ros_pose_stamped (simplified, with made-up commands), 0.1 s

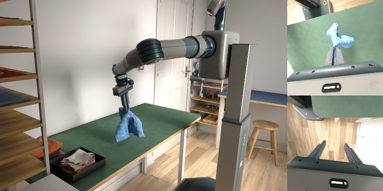R 368 -442 930, 0 1 -100, 99 -13 0, 79. L 408 480 986, 1 -24 -97, -1 97 -24, 9. Base. Camera -464 1469 1396, 58 -78 -24, -80 -61 2
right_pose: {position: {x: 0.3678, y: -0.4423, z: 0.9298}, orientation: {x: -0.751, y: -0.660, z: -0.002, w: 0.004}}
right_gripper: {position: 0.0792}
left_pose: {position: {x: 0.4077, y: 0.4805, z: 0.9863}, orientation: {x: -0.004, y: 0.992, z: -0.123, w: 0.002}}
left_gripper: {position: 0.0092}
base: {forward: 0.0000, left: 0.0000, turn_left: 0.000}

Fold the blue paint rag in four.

right_pose: {position: {x: 0.3678, y: -0.4426, z: 0.9297}, orientation: {x: -0.751, y: -0.660, z: -0.003, w: 0.005}}
left_pose: {position: {x: 0.4079, y: 0.4814, z: 0.9862}, orientation: {x: -0.004, y: 0.993, z: -0.122, w: 0.002}}
left_gripper: {position: 0.0046}
base: {forward: 0.0000, left: -0.0001, turn_left: 0.000}
